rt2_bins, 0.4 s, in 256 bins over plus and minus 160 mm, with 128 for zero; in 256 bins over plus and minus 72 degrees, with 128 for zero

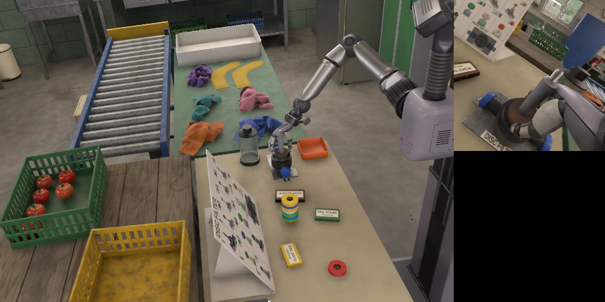R 492 -276 76, 3 34 -94, 100 0 3, 49, tips 13 8 104, 20 70 105, 5 70 105, -8 34 48. Base. Camera 750 1170 1093, -2 -83 -56, -99 10 -10

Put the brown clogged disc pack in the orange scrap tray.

0 128 128 167 128 128 128 147 128 132 127 128 126 128 128 127 128 128 129 127 128 128 128
